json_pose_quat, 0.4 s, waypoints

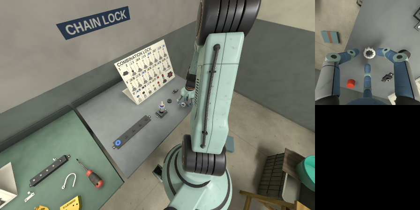R 215 -313 41, -1 0 -100, 100 -1 -1, 46, tips 0 -31 147, 27 16 147, -26 15 147. Base. Camera 23 159 672, 41 -41 -82, -71 -71 0
{"arm": {"position": [0.215, -0.313, 0.041], "rotation": [0.003, -0.709, -0.705, 0.001], "gripper": 0.046, "thumb": [0.000, -0.031, 0.147], "index": [0.027, 0.016, 0.147], "middle": [-0.026, 0.015, 0.147]}, "base": [0.000, 0.000, 0.000]}

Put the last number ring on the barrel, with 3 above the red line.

{"arm": {"position": [0.222, -0.313, 0.025], "rotation": [0.003, -0.709, -0.705, 0.002], "middle": [-0.027, 0.015, 0.147]}}
